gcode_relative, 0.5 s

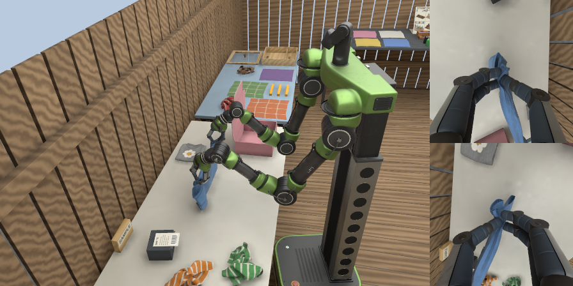R 576 -255 246, 27 -7 -96, -95 -20 -25, 0, tips 0 -7 142, 12 8 144, -12 8 144. L 657 62 245, 27 -7 -96, 79 -55 27, 0, tips 0 6 141, 12 -8 144, -12 -7 144. Base. Camera 502 1297 1299, 4 -82 -56, -100 0 -7

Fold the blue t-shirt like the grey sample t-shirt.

T1 G91 G1 X-41.8 Y10.0 Z-38.4 A0.2 B0.6 C0.0 S0.1
T2 G91 G1 X-42.1 Y10.4 Z-38.8 A0.2 B1.0 C0.0 S0.0
